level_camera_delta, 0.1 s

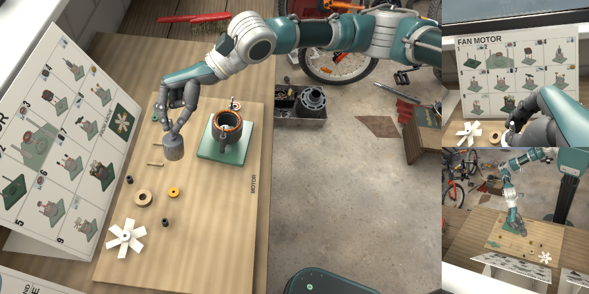R -82 523 406, -23 74 -63, -94 0 35, 2, tips 15 38 124, 23 54 125, 7 56 125, -10 42 56, -22 42 51. Camera 721, 2 83 56, 100 -3 0

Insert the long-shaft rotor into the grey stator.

R539479537499484501499t503520492i498492497m499490495r499500501l501500500
